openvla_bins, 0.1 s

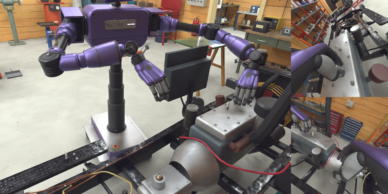R 91 -28 1450, 20 76 62, 69 34 -64, 66, tips 26 36 218, 37 128 220, 7 128 219, -22 129 212, -48 132 191. L 691 26 1658, -5 88 47, 53 -38 76, 25, tips 26 -56 217, 37 -107 220, 7 -108 219, -22 -109 213, -48 -112 191. Camera 1677, 5 -88 -47

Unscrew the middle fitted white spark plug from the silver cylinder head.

128 128 128 128 128 128 100 128 128 128 128 128 128 128 128 128 128 128 128 128 128 128 128 128 128 128 124 126 30 128 125 128 128 132 128 128 132 128 128 132 128 128 131 128
